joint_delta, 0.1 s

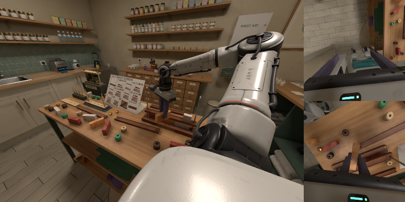R joints 27 125 -42 109 -63 72 -64, 274 -549 162, 0 0 -100, 86 -51 0, 25. L joints 161 9 -126 67 -21 108 -135, 363 85 492, 0 0 -100, 0 -100 0, 128. Torso joints 387. Base. Head -63 29. Camera 111 -81 524, 40 -78 -48, -89 -45 0

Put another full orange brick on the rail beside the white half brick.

R498525470463528497586475 L501501500501500500500500
